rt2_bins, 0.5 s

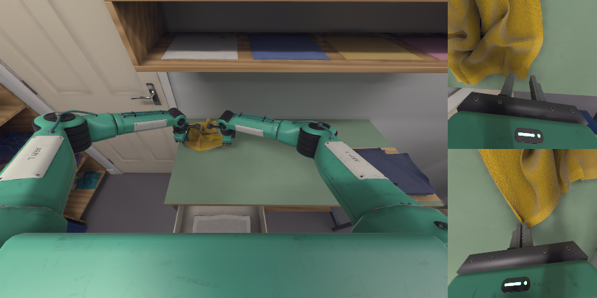R 700 -15 849, 15 0 -99, 99 0 15, 2. L 699 218 859, 11 -3 -99, -97 20 -12, 33. Base. Head 0 52. Camera 133 1 1526, 61 0 -79, 0 -100 0

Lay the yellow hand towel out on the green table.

0 128 128 128 128 128 128 255 129 128 109 128 127 123 191 128 128 128 128 128
